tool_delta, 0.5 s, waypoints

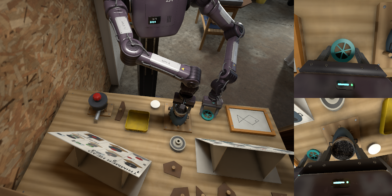R 215 788 538, -1 100 -1, -97 0 26, 71. L 411 885 574, -6 95 -31, -98 0 21, 77. Base. Camera 902, 2 78 62, 100 -3 0

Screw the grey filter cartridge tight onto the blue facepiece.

R500500500500500501515 L500500501500500500486 B500500500
